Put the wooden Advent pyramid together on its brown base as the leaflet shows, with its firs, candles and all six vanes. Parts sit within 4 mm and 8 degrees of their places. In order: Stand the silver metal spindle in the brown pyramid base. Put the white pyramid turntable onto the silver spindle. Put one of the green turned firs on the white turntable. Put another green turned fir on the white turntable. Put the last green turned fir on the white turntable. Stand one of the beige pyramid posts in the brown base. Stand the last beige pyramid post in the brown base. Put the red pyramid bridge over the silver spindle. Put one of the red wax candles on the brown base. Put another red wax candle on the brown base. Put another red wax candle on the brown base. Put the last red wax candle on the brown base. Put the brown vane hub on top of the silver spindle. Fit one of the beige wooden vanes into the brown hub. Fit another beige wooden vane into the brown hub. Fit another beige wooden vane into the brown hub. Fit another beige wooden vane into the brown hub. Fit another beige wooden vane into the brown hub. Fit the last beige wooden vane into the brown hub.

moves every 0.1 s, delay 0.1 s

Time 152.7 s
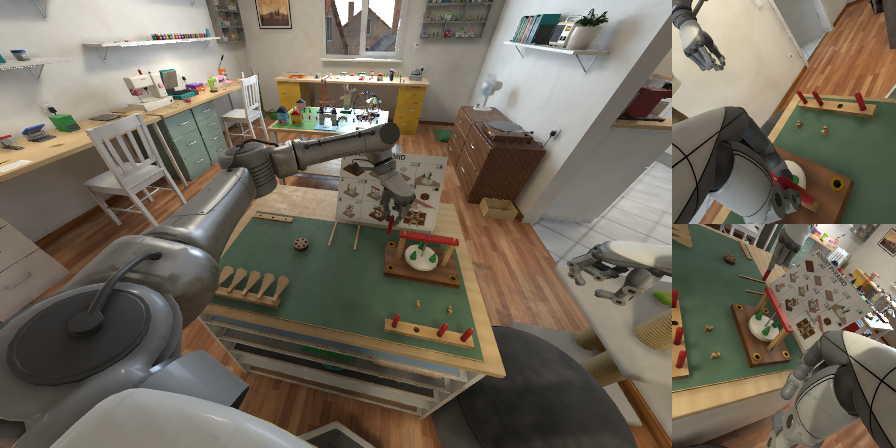C541 R627601312500600500450500586006t517535623i518567624m507547580r489544571e646534205 L543611385500600499428501569002t516463634i517439636m507451568r489454560e457557359

L518534521502496500500t500486495
L510544508t500486495
L503544501t500486495
L500536499t500486496
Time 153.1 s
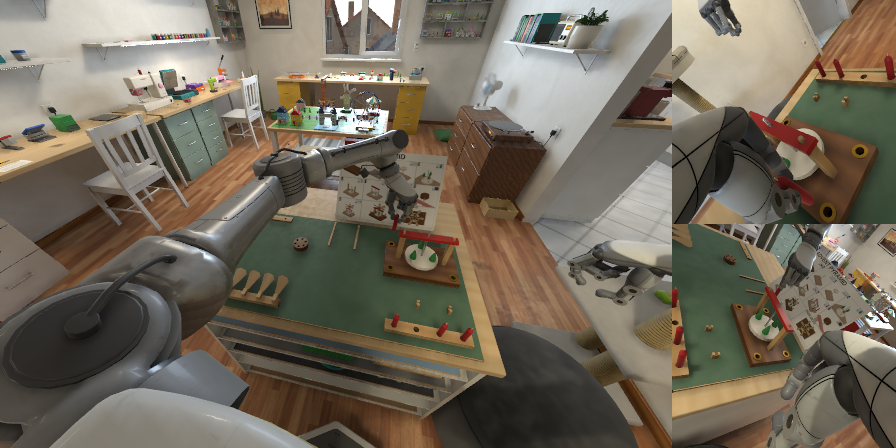C542 R627601312500600500450500586006t517535623i518567624m507547580r489544571e646533205 L549623394500600499425500566002t516463634i517438636m507451568r489454560e467563356

L499526498t500486496e511511495
L499515498t500486496
L499507498t500486495
L498503498t500486495
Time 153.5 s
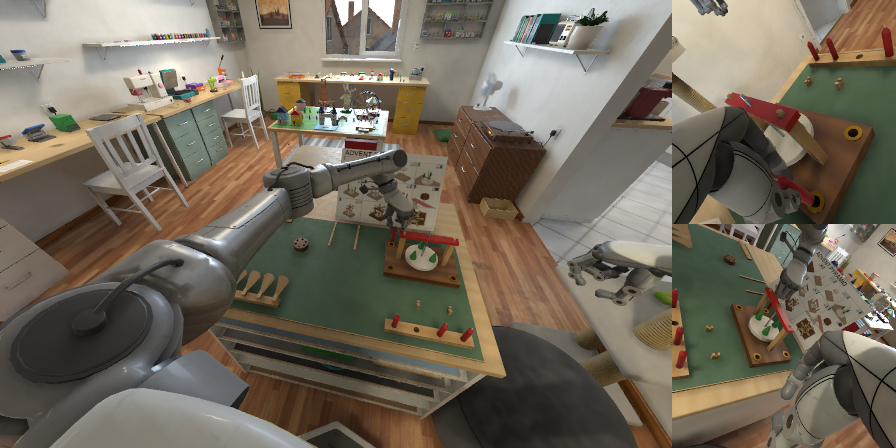C542 R627601312500600500450500586006t517535623i518567624m507547580r489544571e646534205 L550635394500600500425500566002t516463634i517439636m507451568r489454560e470569355

Lt500486495
Lt500486496
Lt500486496
Lt500486496
